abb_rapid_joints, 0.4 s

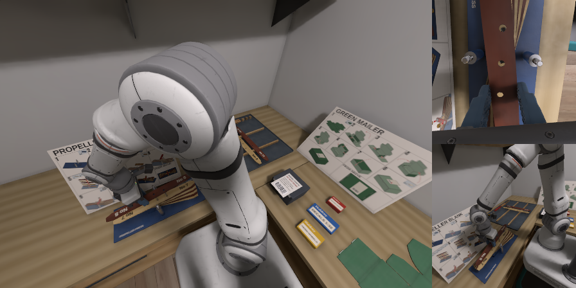R joints -49 12 124 -7 48 133, 331 276 117, 2 -12 -99, -98 -18 0, 33. Torso joints 427. Base. Camera -2 118 660, 64 -28 -71, -40 -92 0
MoveAbsJ [-48.7,12.1,124.3,-7.3,48.3,133.3], vmax, fine, tool0;
g_MoveTo 32.8;
Set_torso [427.0];
Set_base [0.0,0.0,0.0];

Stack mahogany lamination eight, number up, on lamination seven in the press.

MoveAbsJ [-48.7,12.4,124.7,-7.3,47.7,133.4], vmax, fine, tool0;
g_MoveTo 0.0;
Set_base [0.3,0.0,0.0];
